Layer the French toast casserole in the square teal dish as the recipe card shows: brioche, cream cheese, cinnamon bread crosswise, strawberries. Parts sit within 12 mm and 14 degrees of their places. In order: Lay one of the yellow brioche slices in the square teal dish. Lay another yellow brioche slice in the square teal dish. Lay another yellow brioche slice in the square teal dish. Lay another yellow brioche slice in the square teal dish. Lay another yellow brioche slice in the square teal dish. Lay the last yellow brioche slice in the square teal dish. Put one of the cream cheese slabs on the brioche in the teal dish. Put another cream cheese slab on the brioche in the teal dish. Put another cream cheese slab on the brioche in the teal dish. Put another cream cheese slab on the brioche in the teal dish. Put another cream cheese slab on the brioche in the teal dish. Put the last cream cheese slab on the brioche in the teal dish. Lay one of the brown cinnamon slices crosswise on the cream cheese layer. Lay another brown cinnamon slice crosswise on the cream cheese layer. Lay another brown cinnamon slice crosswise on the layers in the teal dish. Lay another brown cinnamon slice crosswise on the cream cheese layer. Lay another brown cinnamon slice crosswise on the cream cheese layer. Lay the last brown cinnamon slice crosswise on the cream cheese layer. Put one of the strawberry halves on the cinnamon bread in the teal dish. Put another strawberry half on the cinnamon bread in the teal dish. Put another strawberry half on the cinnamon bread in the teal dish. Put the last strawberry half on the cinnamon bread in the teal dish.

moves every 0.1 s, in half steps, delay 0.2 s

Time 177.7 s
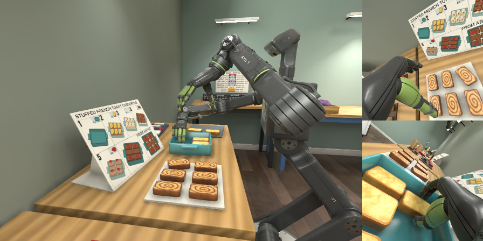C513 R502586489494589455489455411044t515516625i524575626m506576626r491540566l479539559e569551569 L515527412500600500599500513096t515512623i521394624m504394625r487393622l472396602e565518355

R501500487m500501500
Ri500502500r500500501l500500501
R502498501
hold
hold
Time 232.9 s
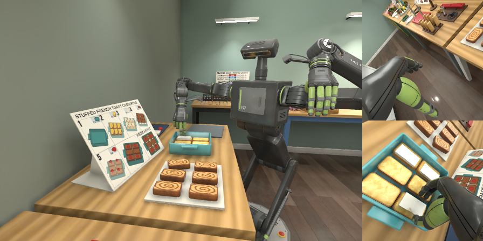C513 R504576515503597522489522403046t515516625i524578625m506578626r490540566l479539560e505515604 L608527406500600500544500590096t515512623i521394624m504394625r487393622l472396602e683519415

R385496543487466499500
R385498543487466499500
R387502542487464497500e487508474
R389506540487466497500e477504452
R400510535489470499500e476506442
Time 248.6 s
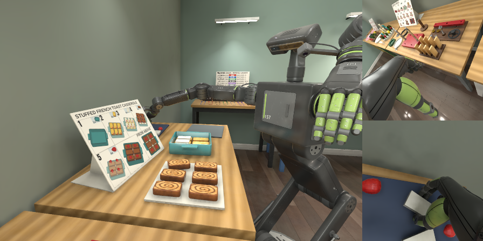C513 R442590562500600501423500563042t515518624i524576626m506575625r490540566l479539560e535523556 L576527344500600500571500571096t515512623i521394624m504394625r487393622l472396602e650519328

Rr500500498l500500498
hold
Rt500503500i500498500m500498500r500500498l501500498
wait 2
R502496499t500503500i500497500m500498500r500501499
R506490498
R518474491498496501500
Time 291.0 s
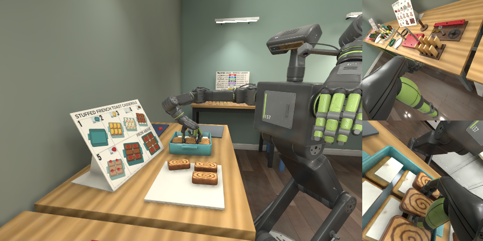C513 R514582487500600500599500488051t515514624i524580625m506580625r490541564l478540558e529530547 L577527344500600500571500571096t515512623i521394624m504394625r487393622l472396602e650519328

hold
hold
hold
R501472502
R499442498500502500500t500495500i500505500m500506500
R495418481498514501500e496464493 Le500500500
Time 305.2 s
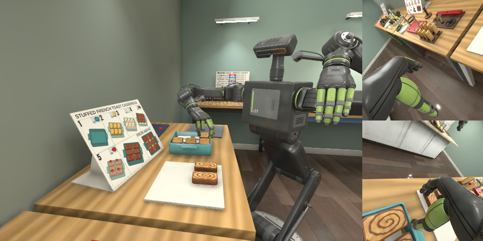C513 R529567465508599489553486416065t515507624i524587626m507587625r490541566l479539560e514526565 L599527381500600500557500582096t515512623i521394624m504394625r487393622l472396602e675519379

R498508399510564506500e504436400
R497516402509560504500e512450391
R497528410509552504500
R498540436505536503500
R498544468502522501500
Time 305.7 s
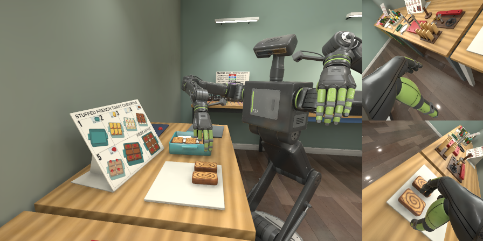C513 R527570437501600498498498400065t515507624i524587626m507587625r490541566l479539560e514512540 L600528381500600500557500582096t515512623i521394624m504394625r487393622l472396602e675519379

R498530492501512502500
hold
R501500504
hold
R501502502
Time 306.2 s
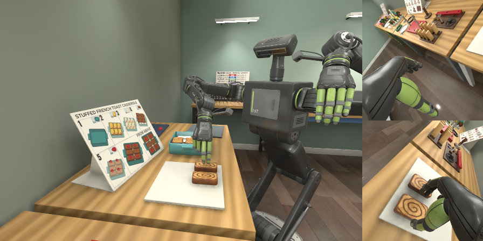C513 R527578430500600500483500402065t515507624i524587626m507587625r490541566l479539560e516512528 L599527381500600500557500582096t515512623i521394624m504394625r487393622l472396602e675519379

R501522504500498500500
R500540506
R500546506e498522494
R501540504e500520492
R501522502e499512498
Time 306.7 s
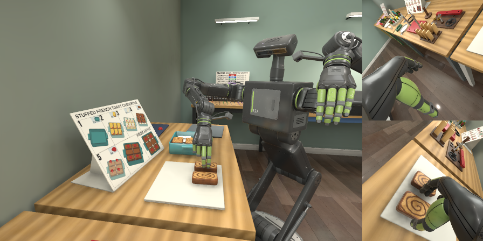C513 R527584431500600500483500401065t515507624i524587626m507587625r490541566l479539560e515515527 L600527381500600500557500582096t515512623i521394624m504394625r487393622l472396602e675519379

R501506502e501504496
hold
Rt500506500i500496500m500494500
Rt500512500i500490500m500488500
R501498504i500489500
Rt500502500i499500500m500499500
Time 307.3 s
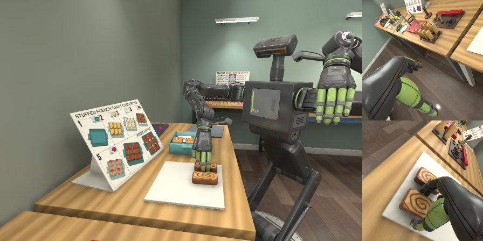C513 R527589431500600500483500401064t515508624i524586626m507586625r490541566l479539560e515518526 L600527381500600500557500582096t515512623i521394624m504394625r487393622l472396602e675519379

Rt500502500i500500499m500499500r500500499l500500499
Rr500500498l500500498
hold
Ri500499500
Rt500502499r500500499
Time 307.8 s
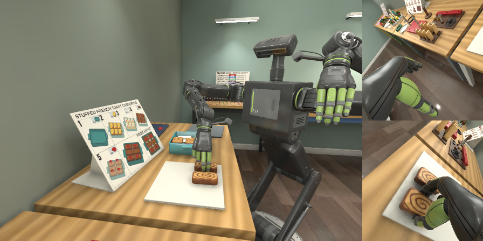C513 R527589431500600500483500401048t515516625i524579625m507578626r490541565l478539558e515518527 L600527381500600500557500582096t515512623i521394624m504394625r487393622l472396602e675519379

hold
R501494502m500498499
R501486504500498500500t500502500
R498464509500494500500
R494442518500490500500
R484430548504474499500
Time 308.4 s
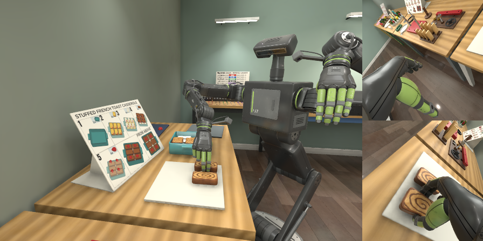C513 R527588431500600501484501401047t515516624i524579625m507577625r490541563l478539558e515517527 L600527381500600500557500582096t515512623i521394624m504394625r487393622l472396602e675519379

R476430581510456499500
R470442603513440501500
R466460615513432501500
R465474619513428503500
R465480619514426505500e500508556
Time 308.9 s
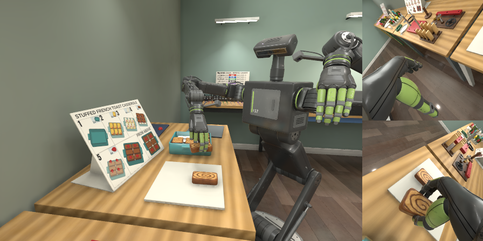C513 R522571447498600506516507401046t515517624i524579625m507577625r490541563l478539558e513513542 L600527381500600500557500582096t515512623i521394624m504394625r487393622l472396602e675519379

R466484621514428507500i500499500e503502551
R466488623513428509500e505502550
R467494625511428510500e508500552
R465496625511428510500
R464500623509434510500
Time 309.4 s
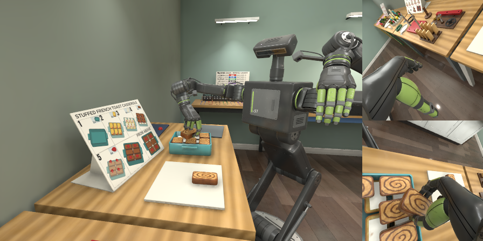C513 R512566480484598512573520435046t515517624i524579625m507577625r490541563l478539558e514516560 L600527381500600500557500582096t515512623i521394624m504394625r487393622l472396602e675519379

R467506616507442511500
R475520594504460507500
R483528562503476503500e515506540
R492520531e507502517
R499506511502498501500
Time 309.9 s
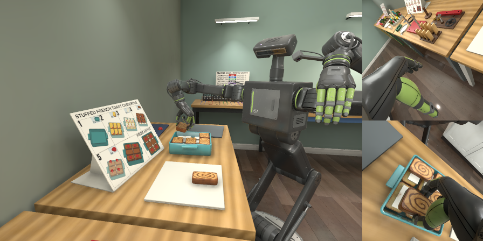C513 R503568510470595504594530484046t515517624i524579625m507577625r490541563l478539558e518518577 L599527381500600500557500582096t515512623i521394624m504394625r487393622l472396602e675519379

R501500502
hold
hold
hold
hold
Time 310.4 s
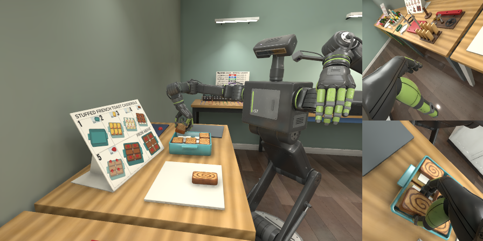C513 R501571514469595504594531489046t515517624i524579625m507577625r490541563l478539558e519519579 L599527381500600500557500582096t515512623i521394624m504394625r487393622l472396602e675519379

hold
R502516499
R503536497499498502500
R501540498
R501532502
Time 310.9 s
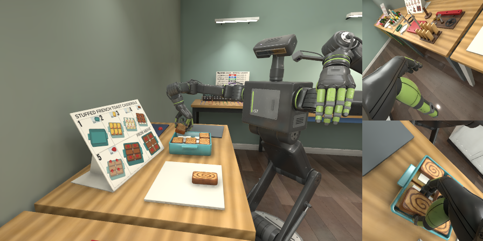C513 R502572513469595504594531488046t515517624i524579625m507577625r490541563l478539558e519519579 L599527381500600500557500582096t515512623i521394624m504394625r487393622l472396602e675519379

R502516501t500499500i500501500m500501500
R502504501t500496500i500504500m500505500r500500502l501500501
Rt500493500i500505500m500507500l501500502
Rt500494500i500504500m500506500r500500502
Rl500500501
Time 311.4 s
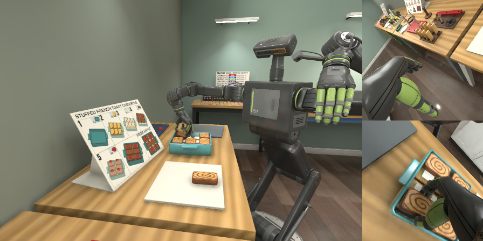C513 R502580513468595504594532489050t515515624i524580625m507579625r490540564l478539558e518522579 L599527381500600500557500582096t515512623i521394624m504394625r487393622l472396602e675519379

hold
hold
hold
hold
R501472502
R503448495500502500500t500497500i500503500m500503500
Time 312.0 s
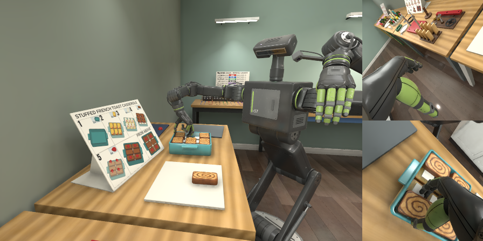C513 R502579513468595504594532489060t515509624i524584625m507585625r490541566l479539559e518522579 L599527381500600500557500582096t515512623i521394624m504394625r487393622l472396602e675519379

R511444462501512498500e489474468
R517454425501522496500e482472439
R520472397498536494500
R524486386497548490500
R524492382495554489500
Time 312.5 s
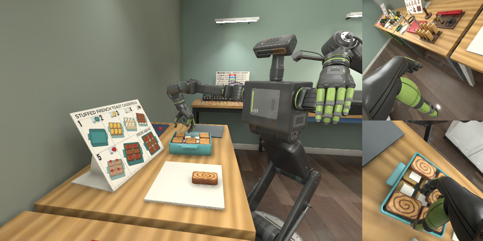C513 R503569504470595506593530481065t515507624i524587625m507587625r490541566l479539559e516517572 L599527381500600500557500582096t515512623i521394624m504394625r487393622l472396602e675519379

R525496384494556491500e491496426
R525498384492558492500e496492429
R525500384490558492500
R525502384490558492500
R524500386488558495500
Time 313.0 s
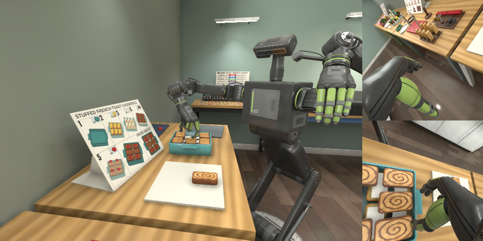C513 R510567472485598514574521437066t515506624i524587625m507588625r490541566l479539559e513516550 L599527381500600500557500582096t515512623i521394624m504394625r487393622l472396602e675519379

R524500386487558497500e509486433
R524502386487558497500e514482430
R524504386487556497500e520484426
R524510388487556499500
R523516392488550501500
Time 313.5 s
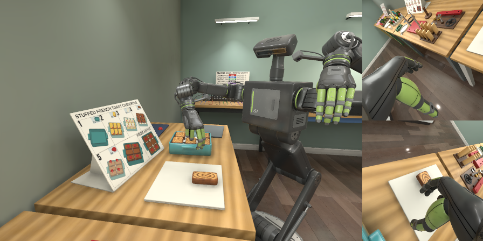C513 R516567442497599511536511407066t515506624i524587625m507588625r490541566l479539559e515514531 L599527381500600500557500582096t515512623i521394624m504394625r487393622l472396602e675519379

R522528403488540503500
R515538432490528503500
R507542465494516502500e519512462
R501528489
R500508500
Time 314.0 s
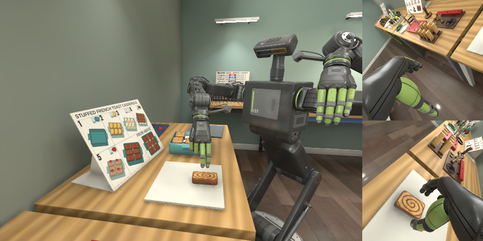C513 R523573412501600502492502400066t515506624i524587625m507588625r490541566l479539559e523513510 L600528381500600500557500582096t515512623i521394624m504394625r487393622l472396602e675519379

hold
hold
R503522503499502502500
R503544503
R503548503
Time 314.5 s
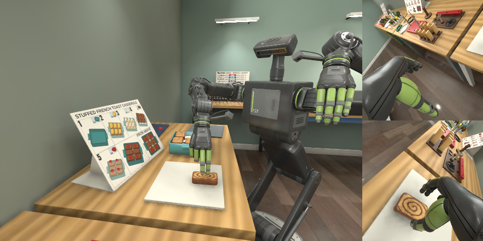C513 R523578409501600500487500401066t515506624i524587625m507588625r490541566l479539559e524514508 L600527381500600500557500582096t515512623i521394624m504394625r487393622l472396602e675519379

R501540504
R501522504
hold
hold
Rt500507500i500493500m500494500
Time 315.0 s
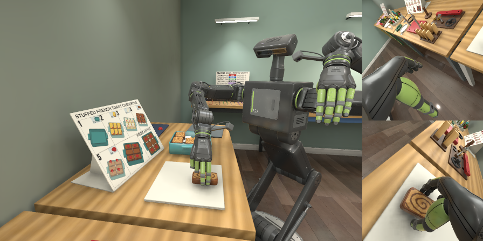C513 R523589409500600500486500401066t515506624i524587625m507588625r490541566l479539559e524520507 L599527381500600500557500582096t515512623i521394624m504394625r487393622l472396602e675519379

R499498502t500512500i500489500m500488500
Rt500503500i500499500m500499500
Rt500502500i500499500m499500500r500500499l500500499
Rt500503500i500496500m500496500r500500501l501500500
Rt500504500i500495500m500495500
Rt500504500i500495500m500495500r500500501l500500501
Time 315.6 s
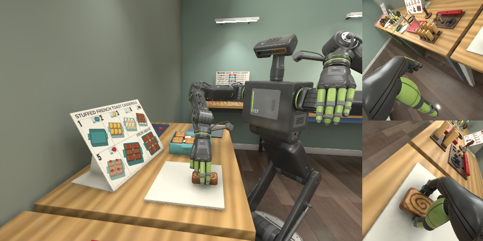C513 R523589409500600500486500401055t515513624i524582625m507583625r490541566l478539559e524520507 L600527381500600500557500582096t515512623i521394624m504394625r487393622l472396602e675519379

Rt500502500i499499500m500499500r500500499
Rr500500498l500500499
Rt500502500i500499500
Rr500500498l501501498
Rm500499500
Rt500503500
hold
R501494502
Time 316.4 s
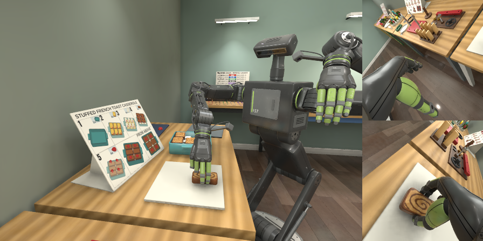C513 R523589409500600500486500401046t515516625i524577625m506578625r490541564l479540558e524520507 L600527381500600500557500582096t515512623i521394624m504394625r487393622l472396602e675519379

R501486504i500498500
R501464510500496500500
R500444523500492500500m500498500e490470525
R498436554500480500500e476468556
R495438588499466498500e463480586
R491450612499452498500t500503500i499498500
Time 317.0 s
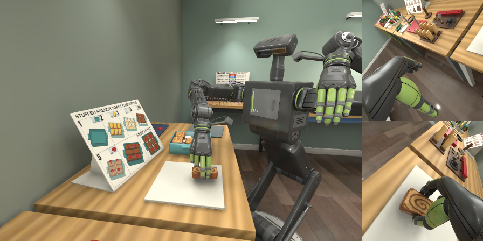C513 R523582411500600500489500401045t515516625i524576626m506577625r490541564l479540558e522516510 L600528381500600500557500582096t515512623i521394624m504394625r487393622l472396602e675519379

R492464624502442499500
R493476628501438498500
R493484628501436498500i500498500m500498500e484532595
R493488630501436498500e492526587
R493488630501436498500t500503499e498518579
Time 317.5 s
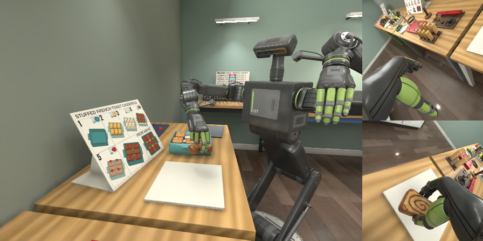C513 R521571437499600500528500404044t515517625i523576626m506577626r490541564l479540558e513517538 L599527381500600500557500582096t515512623i521394624m504394625r487393622l472396602e675519379

R491492631502436499500
R491494631502438499500
R491498631501438498500
R491500631501438498500e511506555
R493504628504444499500r500500501e513502557
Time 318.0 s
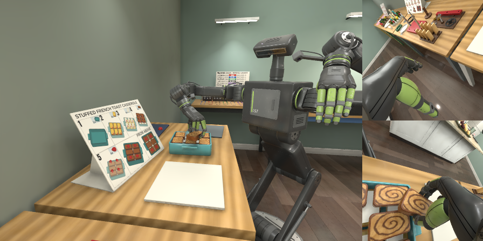C513 R519568472499600499578500437043t515518624i524575626m507576626r490541564l479540558e513523560 L600527381500600500557500582096t515512623i521394624m504394625r487393622l472396602e675519379

R493508620504454499500e518504559 Le498502499
R494520593502468499500e515510548
R496528563502480499500t500502500l500499501e511514532
R500518531502490499500e504506515
R501508510e501502502
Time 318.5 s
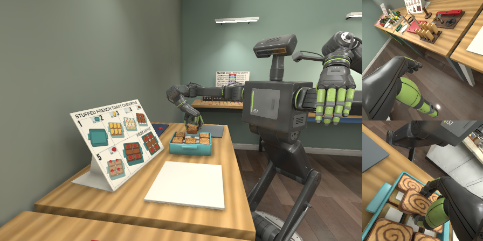C513 R517569506499600499598501481043t515518624i524575626m507576626r490540564l479540558e518525577 L599528381500600500557500582096t515512623i521394624m504394625r487393622l472396602e675519379

Re498500499
hold
hold
hold
hold
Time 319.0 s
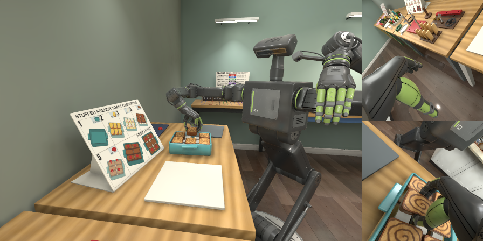C513 R517573511500600500599500488043t515517624i524575626m507576626r490540565l479539559e518526579 L599527381500600500557500582096t515512623i521394624m504394625r487393622l472396602e675519379

R501516504
R502536506499500498500
R503540505
R503532503
R501518502t501500500i500501500m500501500
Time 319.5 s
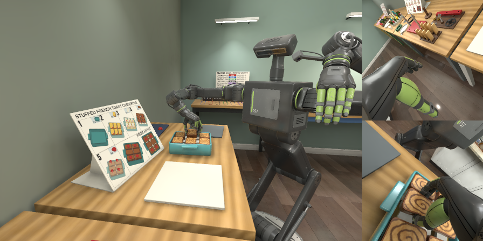C513 R517578512501600500599499488043t515517624i524575626m507576626r490540565l479539559e518527579 L599527381500600500557500582096t515512623i521394624m504394625r487393622l472396602e675519379

Rt500496500i500505500m500504500r500500501l500500501
Rt500494500i500507500m500507500
Rt500495500i500506499r500500501
R502498501m500504499
Ri500501500m500503499
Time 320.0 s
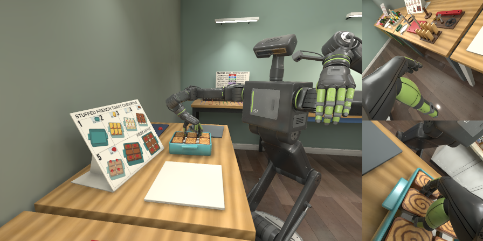C513 R517582512501600500599499488053t515512624i524581626m507581626r490540565l479539559e519529579 L599527381500600500557500582096t515512623i521394624m504394625r487393622l472396602e675519379

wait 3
Rm499501500
hold
R502494501m499501501
R502476501m500501501
R499454502500502500500t500494500i500506500m500507501e498476501
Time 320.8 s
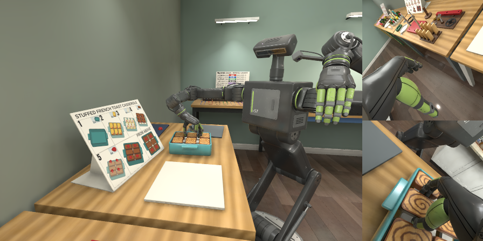C513 R517582512501600500599499488057t515511624i524582626m506583625r490540566l478539559e519529579 L599527381500600500557500582096t515512623i521394624m504394625r487393622l472396602e675519379

R491434505500516500500t500482500i500518500m500519500
R479424508501534502500t500478499i500519500m500521500
R464432512501548502500
R451446517500558500500i500507498
R439462520500562500500
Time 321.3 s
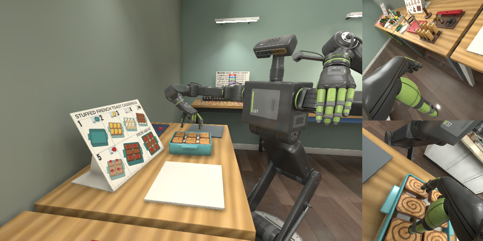C513 R513566513500600500596500471096t515492624i524601626m506603626r490540566l478539559e520524582 L600527381500600500557500582096t515512623i521394624m504394625r487393622l472396602e675519379

R433472522501558502500
R439484520501544502500
R453494517500528500500
R473498509500514500500
hold
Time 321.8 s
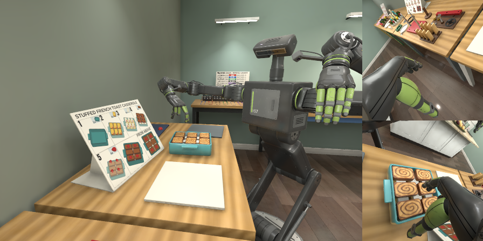C513 R497559518500600500570500428096t515488623i524606624m506606626r490540566l478539559e524522589 L599527381500600500557500582096t515512623i521394624m504394625r487393622l472396602e675519379

hold
R502498501501498502500
hold
hold
hold
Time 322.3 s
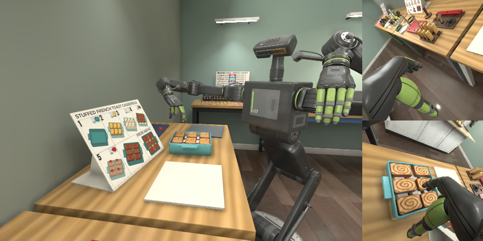C513 R495559519500600500567500426096t515488623i524606624m506606626r490540566l478539559e524522589 L599527381500600500557500582096t515512623i521394624m504394625r487393622l472396602e675519379

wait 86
Ri498500500m500493500
Ri496500500m499469495
Ri493500500m499445474
Ri493500500m500449456
Rm503471459
hold
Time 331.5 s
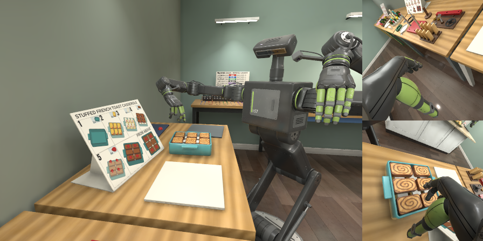C513 R495559519500600500568500426081t515488623i518606624m503561611r490540566l478539559e524522589 L599527381500600500557500582096t515512623i521394624m504394625r487393622l472396602e675519379

Rm500498492
Rm500499495
hold
hold
hold
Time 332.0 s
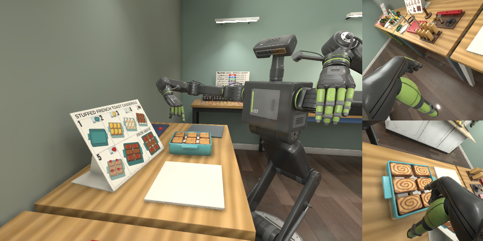C513 R495559519500600500568500426071t515488623i515604624m506543576r490540566l478539559e524522589 L599527381500600500557500582096t515512623i521394624m504394625r487393622l472396602e675519379

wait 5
R473502509500508500500t500515501i500488501e499490496
R443504517500520500500t500516500e495492491
R426508524500540500500t500514497i500488499
R422514527501558502500t500510492i500489489
R424512526501570502500t501512485i501487483
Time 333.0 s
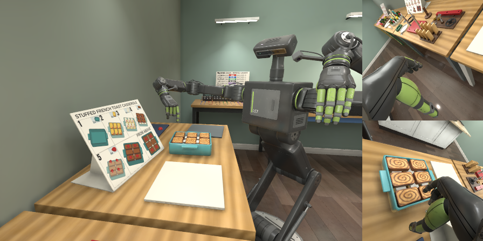C513 R486559521500600500559500419051t515502624i515593625m506543575r490540566l479539559e523521588 L599527381500600500557500582096t515512623i521394624m504394625r487393622l472396602e674519379

R428512523501574502500t501510486i501489485
R431514522501574502500t500502498i500501501m500500499
R431516522501574502500t500504496i500498498m500500498r500500499l500500499e510496516
R431516522501574502500t499500500i500499498m500500499r499500500l501500500
R431516522499576502500m500500499r500500499l501500499
